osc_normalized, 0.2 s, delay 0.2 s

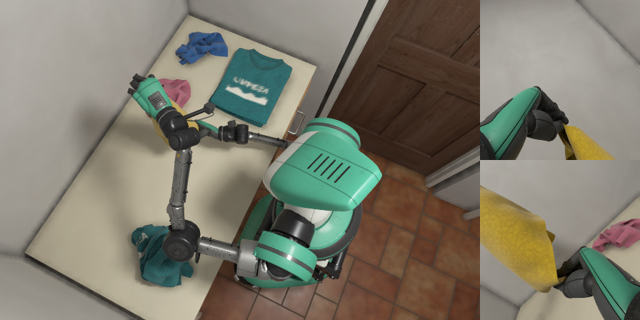R 546 -57 983, 51 86 -8, 86 -51 2, 0, tips 14 42 125, 21 50 125, 3 48 125, -12 47 122, -28 48 109. L 597 -35 1360, 72 -37 -58, -52 26 -81, 0, tips 10 -42 123, 21 -44 123, 1 -50 125, -12 -47 122, -28 -48 109. Base. Camera 142 349 2187, 14 -33 -93, -90 -43 2

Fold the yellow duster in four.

[0.013, -0.139, 0.119, -0.188, 0.037, 0.071, 1.00, 0.000, 0.000, 0.000, 0.000, 0.000, 0.000, 0.000, 0.000, 0.000, 0.000, 0.000, 0.000, 0.000, 0.000, 0.000, 0.004, 0.192, -0.085, -0.012, 0.026, -0.048, 1.00, 0.000, 0.000, 0.000, 0.000, 0.000, 0.000, 0.000, 0.000, 0.000, 0.000, 0.000, 0.000, 0.000, 0.000, 0.000, 0.000, 0.000, 0.000]
